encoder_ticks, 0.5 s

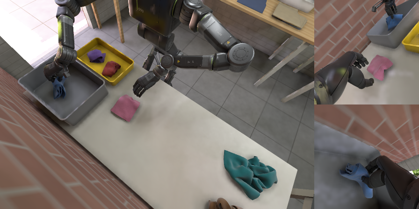R joints 74 29 -90 76 31 -82 90, 615 -237 106, 6 -16 -99, 81 -57 14, 7, tips 18 37 123, 21 60 126, 4 58 126, -12 51 122, -28 53 109. L joints 96 72 -125 138 12 -44 80, 377 203 152, 22 -10 -97, -90 37 -24, 49, tips 15 -15 124, 21 -79 125, 4 -80 126, -13 -79 121, -27 -82 109. Torso joints 351. Base. Camera 706 493 892, -38 -20 -90, -60 80 7
2887,2382,1028,2914,2405,1120,3075,7,18,37,123,21,60,126,4,58,126,-12,51,122,-28,53,109,3136,2867,625,3618,2190,1547,2962,49,15,-15,124,21,-79,125,4,-80,126,-13,-79,121,-27,-82,109,351,0,0,2048

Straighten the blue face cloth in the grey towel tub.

2908,2482,1065,3001,2493,1211,2931,0,16,51,118,20,48,122,4,51,123,-12,51,122,-28,53,109,3136,2866,625,3618,2190,1547,2962,50,15,-15,124,21,-79,125,4,-80,126,-13,-79,122,-27,-81,109,351,0,0,2048
